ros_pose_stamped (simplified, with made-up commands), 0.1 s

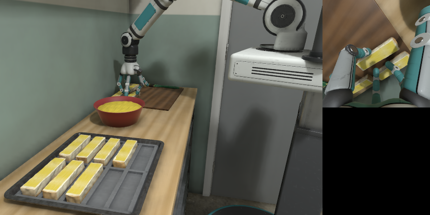R 702 1 872, 0 0 -100, 99 16 0, 51, tips 0 -33 147, 113 -37 129, 19 27 146, -20 27 147, -111 -36 131. Base. Camera -24 902 1205, 49 -80 -34, -85 -52 2
pose: {position: {x: 0.7023, y: 0.0005, z: 0.8721}, orientation: {x: -0.649, y: -0.761, z: 0.001, w: 0.001}}
gripper: {position: 0.0508}
thumb: {thumb_x: 0.0000, thumb_y: -0.0329, thumb_z: 0.1465}
index: {index_x: 0.1131, index_y: -0.0367, index_z: 0.1288}
middle: {middle_x: 0.0195, middle_y: 0.0273, middle_z: 0.1465}
ring: {ring_x: -0.0199, ring_y: 0.0272, ring_z: 0.1465}
little: {little_x: -0.1113, little_y: -0.0363, little_z: 0.1306}
base: {forward: 0.0000, left: 0.0000, turn_left: 0.000}

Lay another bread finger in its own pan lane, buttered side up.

pose: {position: {x: 0.7031, y: 0.0004, z: 0.8558}, orientation: {x: -0.648, y: -0.762, z: 0.001, w: 0.001}}
gripper: {position: 0.0484}
thumb: {thumb_x: 0.0000, thumb_y: -0.0309, thumb_z: 0.1465}
index: {index_x: 0.1128, index_y: -0.0364, index_z: 0.1289}
middle: {middle_x: 0.0185, middle_y: 0.0263, middle_z: 0.1465}
ring: {ring_x: -0.0190, ring_y: 0.0262, ring_z: 0.1465}
little: {little_x: -0.1129, little_y: -0.0368, little_z: 0.1290}
base: {forward: -0.0001, left: 0.0002, turn_left: 0.000}
